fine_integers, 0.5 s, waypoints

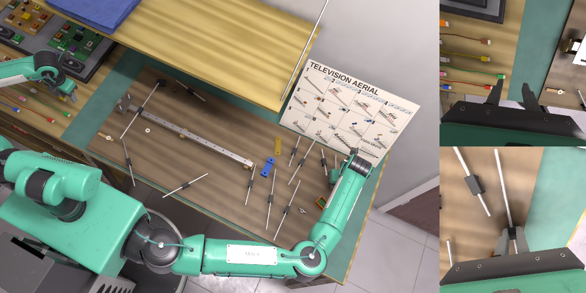R 595 -672 31, -1 0 -100, 34 -94 0, 15. L 412 382 122, 1 0 -100, 1 -100 0, 40. Base. Camera 8 -413 1343, 37 15 -92, 45 -89 4
59533,-67181,3100,30938,5425,-124,1495,41214,38197,12232,31390,113,175,4000,0,0,0

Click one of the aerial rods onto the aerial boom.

59332,-64441,7492,31001,5434,-26,0,41214,38183,12238,31411,13,-8,4000,-13,11,8
